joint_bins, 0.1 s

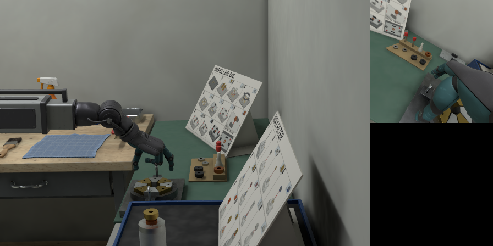R joints 29 87 57 10 -48 6, 643 -277 978, 14 19 -97, 82 -57 1, 93, tips 14 -10 122, 24 103 119, 6 101 124, -9 31 78, -18 32 70. Torso joints 700. Base. Camera -108 -1662 1573, 51 81 -28, 84 -54 -4

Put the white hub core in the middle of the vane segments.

128 128 128 128 128 128 255 128 128 128 128 127 128 128 127 128 128 128 128 128 128 128 128 128 128 128
